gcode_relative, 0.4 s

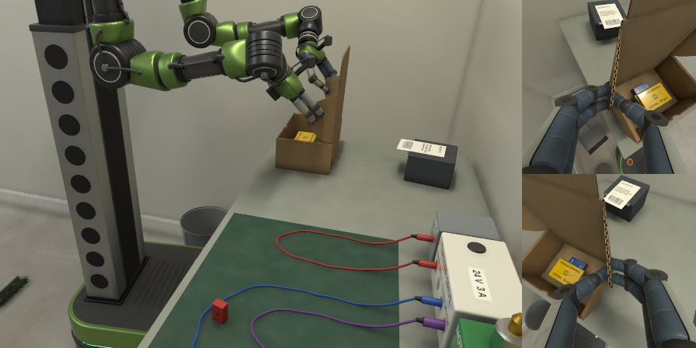R 548 -152 165, 62 28 -74, 41 -91 -1, 0, tips 0 -5 144, 12 9 145, -12 9 144. L 582 103 164, 51 -44 -74, -64 -77 2, 0, tips 0 9 144, 12 -5 145, -12 -6 145. Base. Camera 552 -1146 504, -12 88 -45, 99 14 2

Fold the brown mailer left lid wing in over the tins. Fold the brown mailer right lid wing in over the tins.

T1 G91 G1 X-5.2 Y17.5 Z-2.5 A3.0 B-0.7 C-15.3 S0.0
T2 G91 G1 X-10.7 Y-16.8 Z-2.4 A-3.2 B0.3 C15.2 S0.3
